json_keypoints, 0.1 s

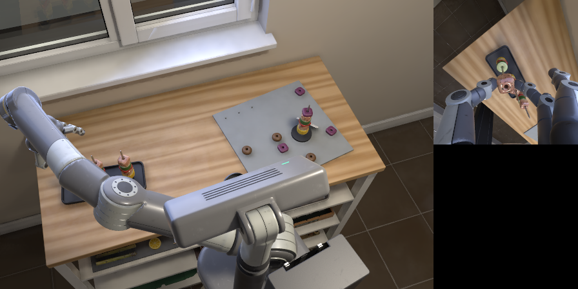R 658 401 1080, 7 -8 -99, 65 -76 10, 31, tips 0 -28 175, 30 95 176, 0 26 177, -30 95 176. Base. Camera -228 314 2266, 48 -26 -84, -48 -88 0
{"arm": {"points": [649.7, 410.3, 1199.7, 641.1, 420.4, 1077.7, 674.1, 381.8, 1082.9], "thumb": [0.0, -28.5, 175.4], "index": [30.3, 94.9, 176.0], "middle": [0.0, 25.9, 177.5], "ring": [-30.3, 94.9, 176.0]}, "base": [0.0, 0.0, 0.000]}

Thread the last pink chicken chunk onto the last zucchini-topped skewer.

{"arm": {"points": [649.1, 411.8, 1183.5, 645.3, 416.3, 1062.2, 668.7, 389.0, 1065.9], "thumb": [0.0, -21.2, 173.6], "index": [30.3, 94.8, 176.1], "middle": [0.0, 15.3, 174.1], "ring": [-30.3, 94.6, 176.1]}, "base": [0.0, 0.1, 0.000]}
